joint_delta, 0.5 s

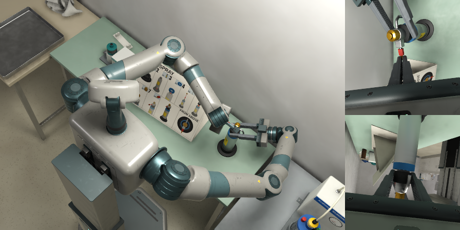R joints 56 39 -67 57 -44 96 -107, 583 -211 197, -43 84 -34, -89 -46 0, 46. L joints 90 -8 -107 96 61 -88 -147, 569 -150 230, 49 10 -87, -84 -20 -50, 3. Torso joints 900. Base. Camera -309 -488 1761, 41 30 -86, 67 -74 7

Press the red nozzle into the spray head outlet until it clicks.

R496500500525497480512487 L496495506490488520495497 B500500500
